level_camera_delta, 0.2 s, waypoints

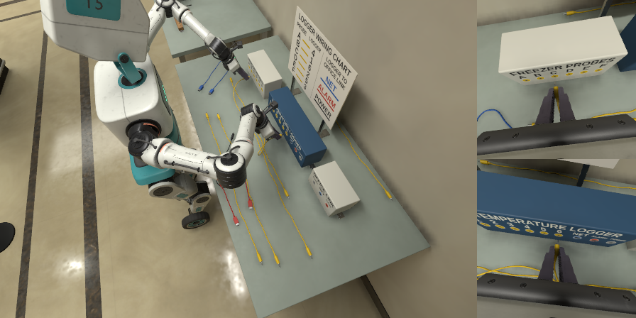R 120 913 610, 47 87 17, 33 0 -94, 11. L -20 913 1005, 47 86 17, 34 0 -94, 11. Base. Camera 973, -6 88 47, 100 7 0

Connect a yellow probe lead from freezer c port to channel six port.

R508500502500500500489 L508499501500501500489 B500500500
